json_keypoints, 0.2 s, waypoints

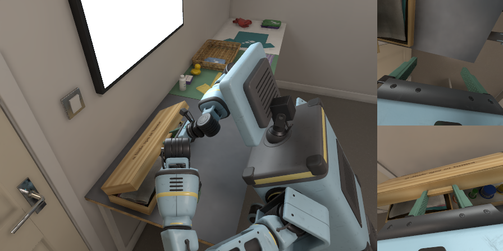R 574 -2 172, 82 1 -57, 1 -100 0, 60. L 417 254 191, 0 0 -100, -100 -1 0, 109. Base. Camera 205 697 899, 28 -71 -64, -93 -36 -2
{"right": {"points": [475.5, -3.2, 240.6, 573.6, 38.1, 172.4, 574.6, -41.6, 172.1]}, "left": {"points": [417.0, 254.0, 311.0, 353.0, 252.8, 190.8, 481.6, 254.7, 191.1]}, "base": [0.0, 0.0, 0.000]}

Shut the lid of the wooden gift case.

{"right": {"points": [461.9, -3.9, 218.8, 561.0, 34.4, 151.5, 561.2, -40.4, 150.9]}, "left": {"points": [417.0, 253.4, 311.1, 353.0, 252.3, 191.0, 481.6, 254.3, 191.3]}}
